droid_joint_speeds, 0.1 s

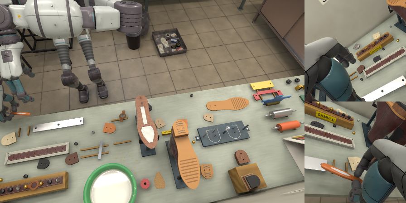R joints 126 64 -89 132 54 -90 94, 660 -250 75, 3 6 -100, 90 -43 0, 0, tips 24 42 133, 27 71 135, 9 55 78. L joints 143 25 -79 111 71 -98 78, 691 -67 295, 4 5 -100, -100 7 -4, 106, tips 22 5 153, 30 -121 155, 6 -121 154. Torso joints 279. Base. Camera 1228 277 909, -48 16 -86, 27 96 3

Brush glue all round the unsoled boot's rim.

[-0.01, 0.04, 0.31, -0.46, 0.66, 0.52, -0.27, 1.00, 0.000, 0.000, 0.000, 0.000, 0.000, 0.000, 0.000, 0.000, 0.000, 0.03, 0.25, -0.03, 0.27, -0.22, 0.17, -0.60, 0.26, 0.001, -0.039, 0.002, 0.000, 0.034, 0.001, 0.000, 0.033, 0.000, 0.000, 0.000, 0.000, 0.00]
